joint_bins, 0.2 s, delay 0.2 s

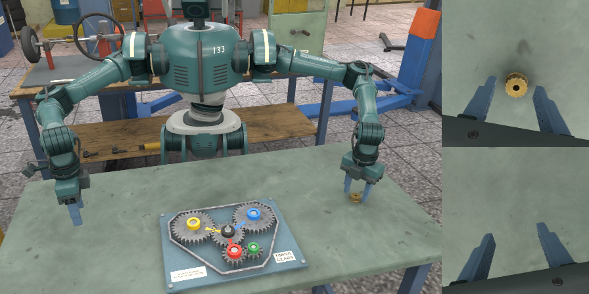R joints 76 43 -70 71 -103 96 102, 563 -316 962, 1 0 -100, -97 -23 -1, 56. L joints 59 75 -71 91 -98 80 -34, 423 464 877, -2 1 -100, 77 64 -1, 50. Torso joints 416. Base. Camera 1269 22 1572, -85 3 -52, 4 100 -1

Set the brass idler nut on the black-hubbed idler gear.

128 128 128 128 128 128 128 130 128 128 128 127 128 127 128 23 128 128 128 128
